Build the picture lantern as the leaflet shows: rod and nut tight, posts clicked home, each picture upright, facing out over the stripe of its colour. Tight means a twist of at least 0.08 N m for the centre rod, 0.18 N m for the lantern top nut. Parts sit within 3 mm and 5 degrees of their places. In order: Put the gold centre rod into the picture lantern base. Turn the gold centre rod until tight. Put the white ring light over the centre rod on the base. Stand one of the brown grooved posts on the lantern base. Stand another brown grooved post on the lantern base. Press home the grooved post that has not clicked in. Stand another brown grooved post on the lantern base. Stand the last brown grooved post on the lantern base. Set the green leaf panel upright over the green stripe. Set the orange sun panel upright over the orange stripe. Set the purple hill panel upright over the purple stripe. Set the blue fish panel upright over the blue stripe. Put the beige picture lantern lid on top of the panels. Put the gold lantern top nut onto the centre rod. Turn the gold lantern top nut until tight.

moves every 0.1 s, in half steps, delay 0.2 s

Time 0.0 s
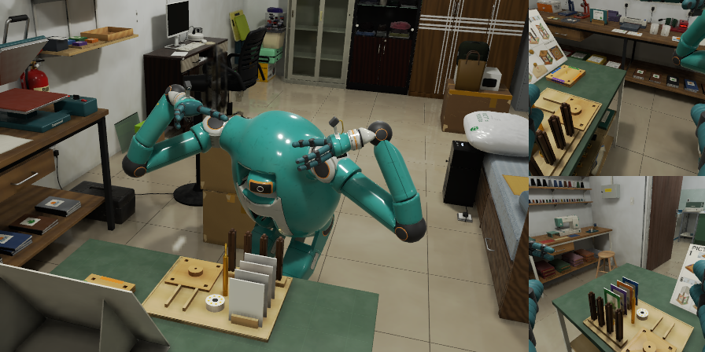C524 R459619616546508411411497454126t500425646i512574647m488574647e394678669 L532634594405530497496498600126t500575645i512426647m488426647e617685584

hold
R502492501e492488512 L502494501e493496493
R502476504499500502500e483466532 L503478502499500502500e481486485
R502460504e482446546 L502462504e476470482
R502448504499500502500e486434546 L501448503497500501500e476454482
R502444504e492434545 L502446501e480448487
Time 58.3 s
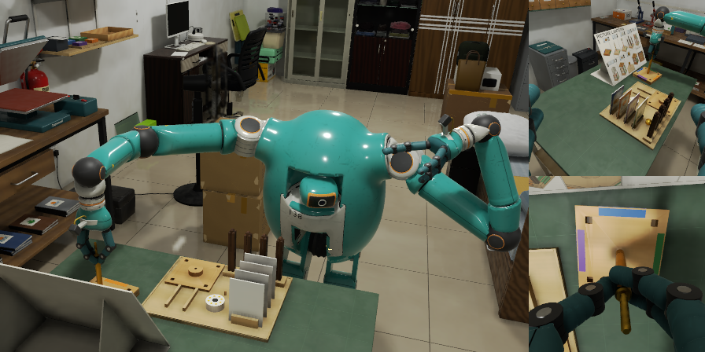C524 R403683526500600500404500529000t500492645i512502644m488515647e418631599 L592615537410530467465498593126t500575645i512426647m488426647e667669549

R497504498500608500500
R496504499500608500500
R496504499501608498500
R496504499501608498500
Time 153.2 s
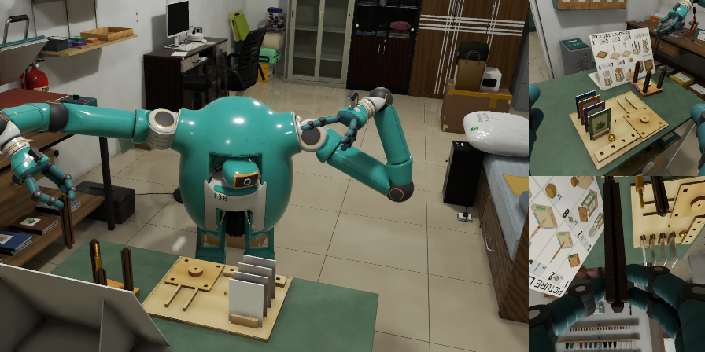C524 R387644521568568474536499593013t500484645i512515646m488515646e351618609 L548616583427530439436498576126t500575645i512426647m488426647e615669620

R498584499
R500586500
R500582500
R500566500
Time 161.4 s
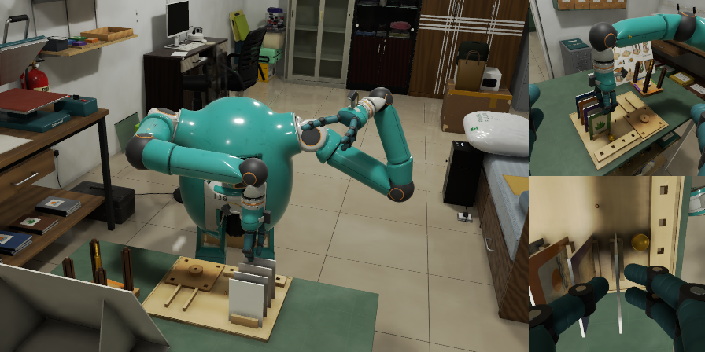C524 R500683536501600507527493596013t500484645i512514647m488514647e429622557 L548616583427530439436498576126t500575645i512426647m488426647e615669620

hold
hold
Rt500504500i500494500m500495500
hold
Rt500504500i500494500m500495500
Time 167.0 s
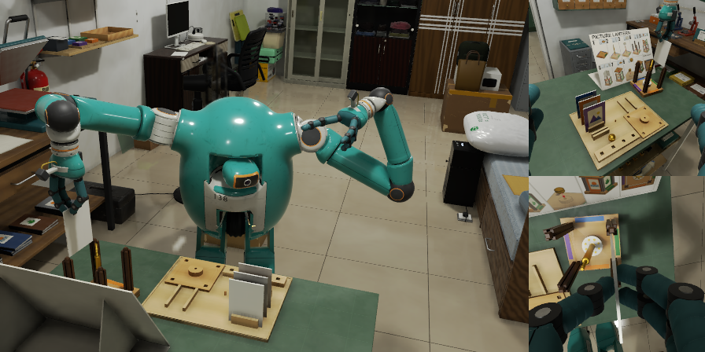C524 R389649527495600504408494540000t500491645i512506647m488507646e364606591 L548616583427530439436498576126t500575645i512426647m488426647e615669620

R501508498
R500508500
R500508500
R500510500
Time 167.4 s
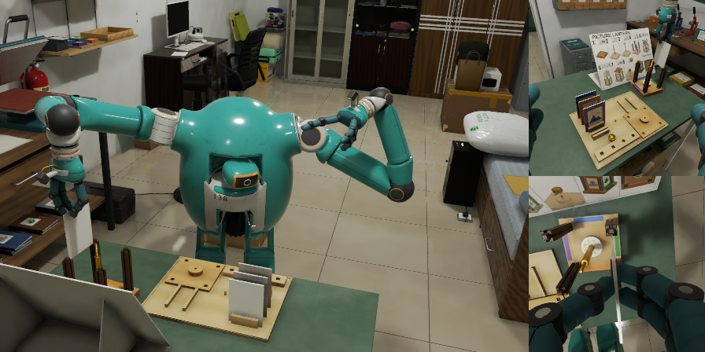C524 R389651527495600504409493540000t500491645i512506647m488507646e364607591 L548616583427530439436498576126t500575645i512426647m488426647e615669620

R500510500
hold
hold
hold
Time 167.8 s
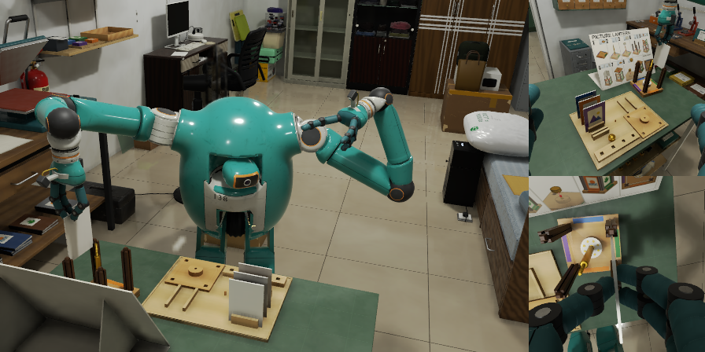C524 R389653527495600504409494540000t500491645i512506647m488507646e363608592 L548616583427530439436498576126t500575645i512426647m488426647e615669620

R500518500
R501536498e496506502
R501548498e496506502
R500552500
R500558500
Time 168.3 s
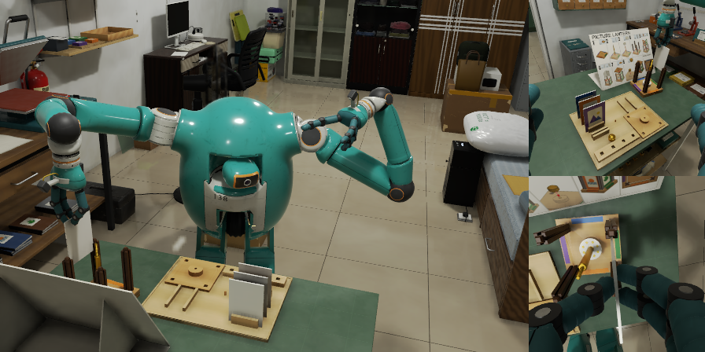C524 R389657527495600504409493540000t500491645i512506647m488507646e363609592 L548616583427530439436498576126t500575645i512426647m488426647e615669620

R500558500
R500556500
R500554500
R500546500
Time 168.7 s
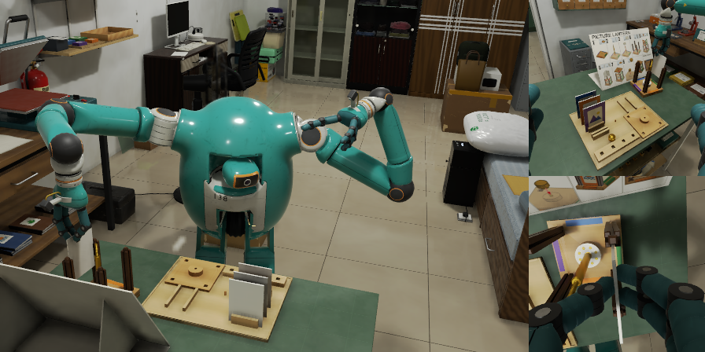C524 R389670527495600504409493540000t500491645i512506647m488507646e362612592 L548616583427530439436498576126t500575645i512426647m488426647e615669620

R500538500
R501528498
R501520498
hold
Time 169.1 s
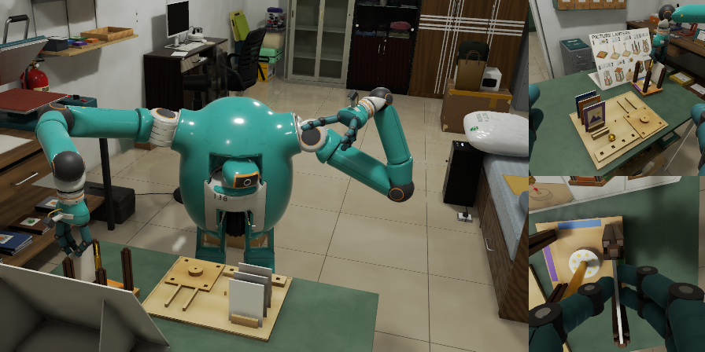C524 R389680527495600504409493540000t500491645i512506647m488507646e361615592 L548616583427530439436498576126t500575645i512426647m488426647e615669620

R500504500t500507497i500494497m500495498
R500502500t500502499i500498499m500498499
Rt500499500i500501500m500501500
Rt500498500i500502500m500502500
Rt500496500i500503500m500503500
Rt500495500i500504500m500504500
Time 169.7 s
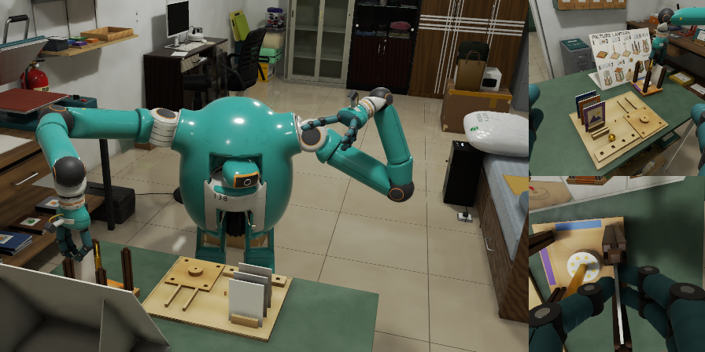C524 R389682527495600504409494540000t500491645i512508647m488509647e361616591 L548616583427530439436498576126t500575645i512426647m488426647e615669620

Ri500505500m500504500
hold
Rt500499500
Rt500499500
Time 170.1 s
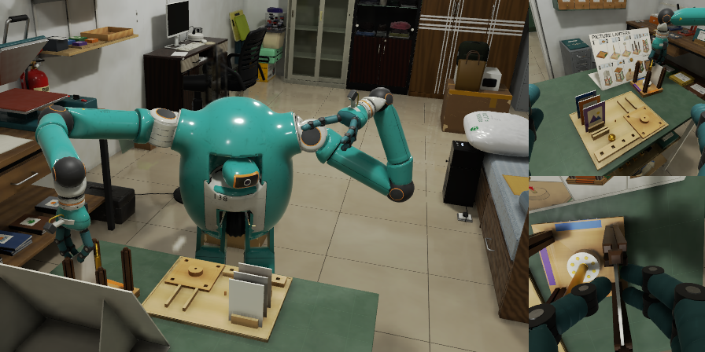C524 R389683527495600504409494540009t500486645i512512647m488512647e361616591 L548616583427530439436498576126t500575645i512426647m488426647e615669620

hold
hold
R500482500
R500460500
R506434499500498500500
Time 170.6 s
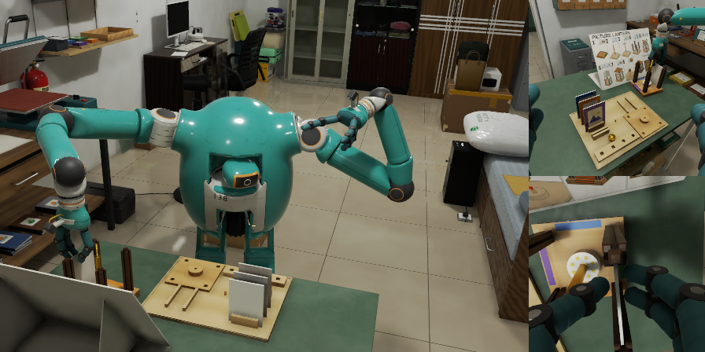C524 R389682527495600504409493540012t500485645i512514647m488514647e361616591 L548616583427530439436498576126t500575645i512426647m488426647e615669620

R516420498500494500500m500501500
R533424498500484500500
R553440497500476500500e523476479
R577462493502466501500e534478467
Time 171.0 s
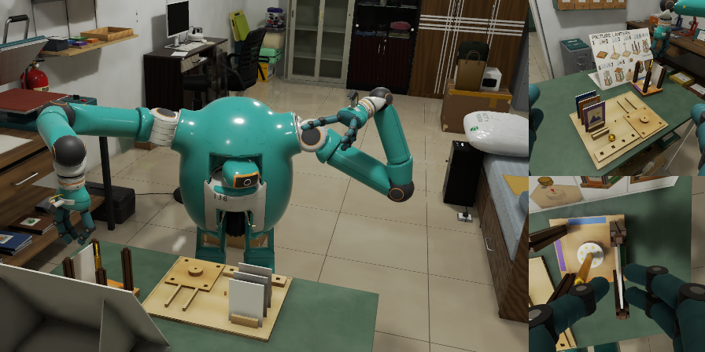C524 R392667526495600503407494537012t500485645i512514647m488514647e362612591 L548616583427530439436498576126t500575645i512426647m488426647e615669620

R599480491501456503500
R612494490499452502500
R616496488498450499500
R618500489500448500500
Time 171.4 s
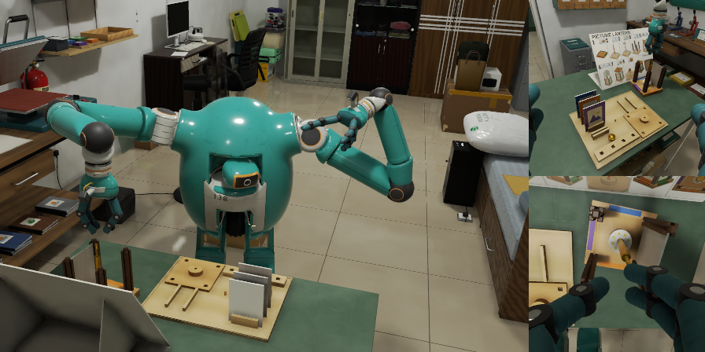C524 R410660525493600502401493509013t500485645i512514647m488515647e369609584 L548616583427530439435498576126t500575645i512426647m488426647e615669620

R618500489500448500500
R619500490500446500500
R616500491500448500500e579496457
R618500489498448499500
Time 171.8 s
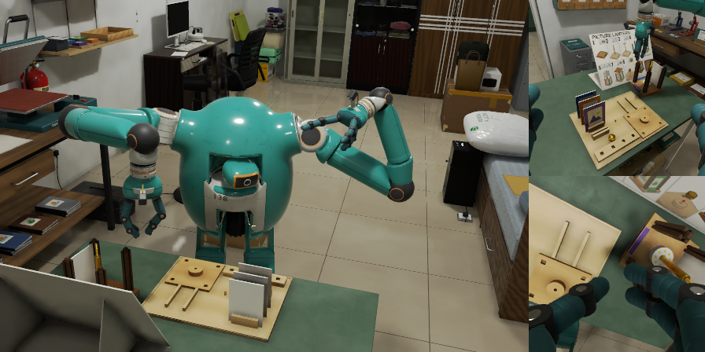C524 R436660522493600499405493469013t500485645i512514647m488515647e382609573 L548616583427530439435498576126t500575645i512426647m488426647e615669620

R618500489498448499500
R618502489500448500500
R618500489498448499500
R616500491499448497500
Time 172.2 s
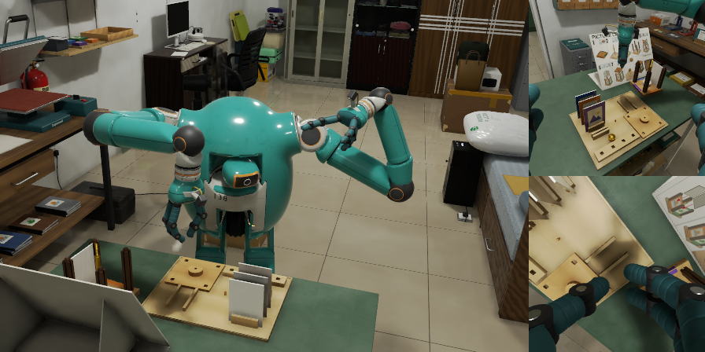C524 R463660520494600497425493434013t500485645i512514647m488515647e402609563 L548616583427530439435498576126t500575645i512426647m488426647e615669620

R614502491498448499500
R599512491498454499500
R582526492498462499500
R559544494498474499500
